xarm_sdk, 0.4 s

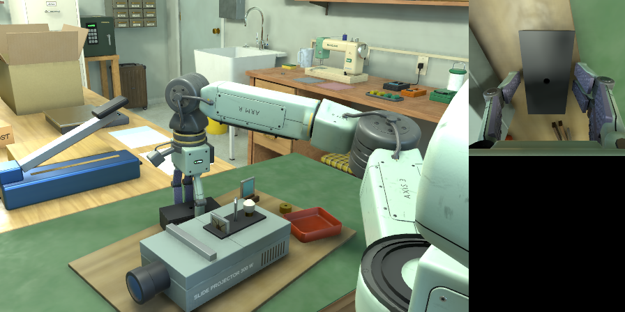R 749 -204 49, 0 0 -100, 93 -36 0, 76. Base. Camera 173 327 471, 61 -71 -36, -75 -66 2
arm.set_servo_cartesian([748.6, -204.4, 49.2, -180.0, 0.1, 69.1])
arm.set_gripper_position(540)
base.move(0.0, 0.0, 0.0)

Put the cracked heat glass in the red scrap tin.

arm.set_servo_cartesian([738.8, -200.0, 99.1, -180.1, 0.0, 57.4])
arm.set_gripper_position(207)
base.move(-0.1, 0.0, 0.0)
